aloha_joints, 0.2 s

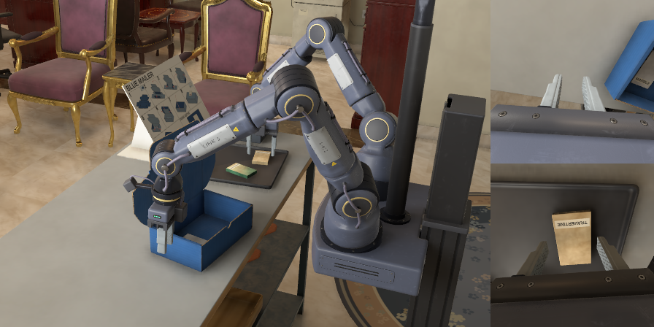R joints 3 39 -21 94 -9 43 66, 481 -348 35, 0 0 -100, -98 -20 0, 73. L joints 24 22 -3 92 -19 55 -12, 445 441 138, 7 1 -100, 11 -99 0, 30. Torso joints 534. Base. Camera -143 1520 945, 31 -84 -44, -94 -35 2
[0.417, 0.377, -0.058, 1.600, -0.325, 0.960, -0.214, 0.27, 0.055, 0.680, -0.363, 1.638, -0.155, 0.747, 1.146, 0.67, 0.534, 0.000, 0.000, 0.000]

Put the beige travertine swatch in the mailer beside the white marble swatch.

[0.417, 0.376, -0.058, 1.600, -0.325, 0.961, -0.214, 0.27, 0.082, 0.700, -0.337, 1.643, -0.175, 0.716, 1.162, 0.67, 0.534, 0.000, 0.000, 0.000]
